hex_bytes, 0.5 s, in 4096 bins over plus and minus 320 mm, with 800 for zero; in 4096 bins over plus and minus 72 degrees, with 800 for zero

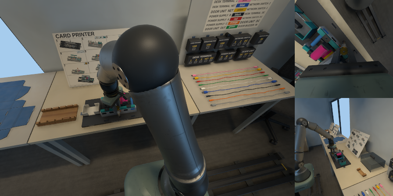R -168 562 397, -1 100 0, -40 0 -92, 23. Base. Head -11 50. Camera 671, 0 77 64, 100 0 0

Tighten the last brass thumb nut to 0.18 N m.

7FF7FF7FF7FE8006CCA78800800800800800
